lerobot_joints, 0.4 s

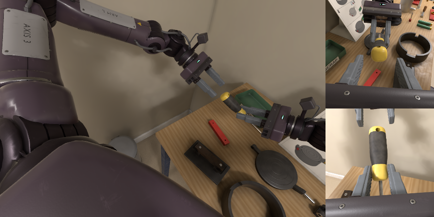R joints 95 47 -121 98 4 36 -105, 512 4 1082, 1 95 -31, 100 -1 0, 26. L joints -55 126 33 102 6 49 -100, 512 114 1133, 0 -89 -46, -100 0 0, 55. Torso joints 805. Base. Camera 116 44 1506, 47 35 -81, 60 -80 0
{"right_j1.pos": 94.6, "right_j2.pos": 46.7, "right_j3.pos": -121.0, "right_j4.pos": 98.5, "right_j5.pos": 4.5, "right_j6.pos": 36.1, "right_j7.pos": -105.0, "right_grip.pos": 24, "left_j1.pos": -54.7, "left_j2.pos": 126.4, "left_j3.pos": 32.5, "left_j4.pos": 101.8, "left_j5.pos": 5.8, "left_j6.pos": 49.0, "left_j7.pos": -100.0, "left_grip.pos": 50, "t1.pos": 804.6, "forward.pos": 0.0, "left.pos": 0.0, "turn_left.pos": 0.0}

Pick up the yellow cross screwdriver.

{"right_j1.pos": 94.4, "right_j2.pos": 46.6, "right_j3.pos": -121.0, "right_j4.pos": 98.2, "right_j5.pos": 4.6, "right_j6.pos": 36.2, "right_j7.pos": -105.1, "right_grip.pos": 0, "left_j1.pos": -59.9, "left_j2.pos": 130.9, "left_j3.pos": 35.5, "left_j4.pos": 101.7, "left_j5.pos": 8.3, "left_j6.pos": 43.7, "left_j7.pos": -98.6, "left_grip.pos": 50, "t1.pos": 804.6, "forward.pos": 0.0, "left.pos": 0.0, "turn_left.pos": 0.0}
